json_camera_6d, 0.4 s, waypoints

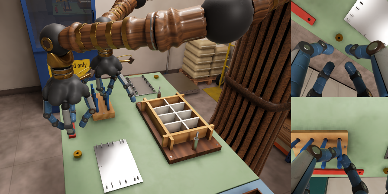R -169 -19 952, -5 85 53, -42 47 -78, 5, tips 0 -12 177, 129 0 170, 0 12 178, -129 0 170. L -244 89 713, -4 84 53, 97 -9 21, 41, tips 0 30 179, 31 0 179, 0 -30 179, -31 0 179. Base. Camera 1475, 5 -84 -53
{"right": {"position": [-0.169, -0.019, 0.952], "rotation": [0.908, 0.260, -0.329, -0.416, 0.466, -0.781], "gripper": 0.005, "thumb": [0.000, -0.012, 0.177], "index": [0.129, 0.000, 0.170], "middle": [0.000, 0.012, 0.178], "ring": [-0.129, 0.000, 0.170]}, "left": {"position": [-0.244, 0.089, 0.713], "rotation": [-0.220, -0.528, 0.820, 0.975, -0.085, 0.207], "gripper": 0.041, "thumb": [0.000, 0.030, 0.179], "index": [0.031, 0.000, 0.179], "middle": [0.000, -0.030, 0.179], "ring": [-0.031, 0.000, 0.179]}, "base": [0.000, 0.000, 0.000]}

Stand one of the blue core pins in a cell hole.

{"right": {"position": [-0.118, -0.049, 0.914], "rotation": [0.908, 0.259, -0.329, -0.416, 0.468, -0.780], "gripper": 0.000, "thumb": [0.000, 0.017, 0.156], "index": [0.118, 0.000, 0.176], "middle": [0.000, -0.029, 0.142], "ring": [-0.116, 0.000, 0.177]}, "left": {"position": [-0.244, 0.089, 0.713], "rotation": [-0.220, -0.528, 0.820, 0.975, -0.086, 0.207], "gripper": 0.041, "thumb": [0.000, 0.030, 0.179], "index": [0.031, 0.000, 0.179], "middle": [0.000, -0.031, 0.179], "ring": [-0.030, 0.000, 0.179]}, "base": [0.000, 0.000, 0.000]}
